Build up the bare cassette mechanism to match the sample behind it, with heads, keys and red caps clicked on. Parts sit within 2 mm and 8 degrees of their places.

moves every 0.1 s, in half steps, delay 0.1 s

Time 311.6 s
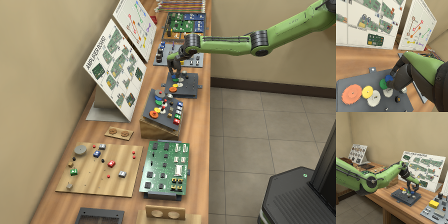C539 R501708574500600500439500579009t515530624i515563625m506543574r490540566e592661555

R502480499500504500500t500496500i499505500
R502470496500506500500t500487500i499513500
R504460495500506500500t500485500i499516500
R505442491500506500500i500512500
R509428485500508500500
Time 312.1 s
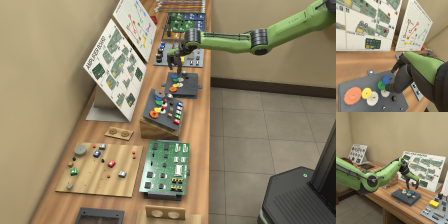C539 R502699573500600500443500582030t515516624i515578625m506543574r490540566e591659556

R514418479500508500500
R518414471
R525420458
R532432447499496498500
R539456437499492498500
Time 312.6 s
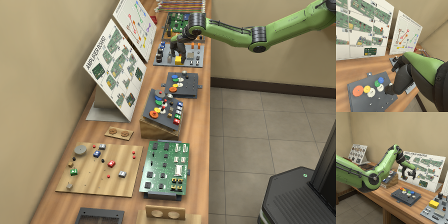C539 R507680566499600500446500584032t515514624i515580625m506543574r490540566e590658557

R541478435500488500500
R537496441500486500500
R529502452499486498500
R515504471
R504504489499496498500
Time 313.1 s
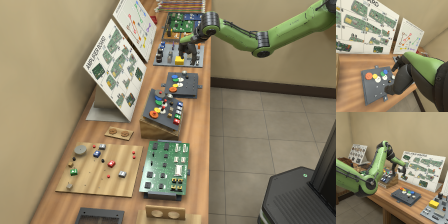C539 R516676552500600500437500578032t515514624i515580625m506543574r490540566e593662555

R499502498
hold
hold
hold
B503500502
B511500507
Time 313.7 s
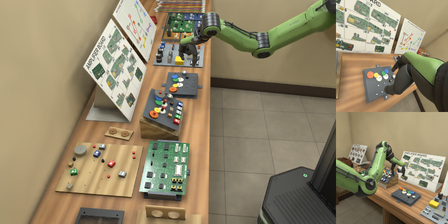C539 R516676551500600500437500577032t515514624i515580625m506543574r490540566e594663554

B523500515
B536501523
R494504495 B547501531
B556502536
B562502539
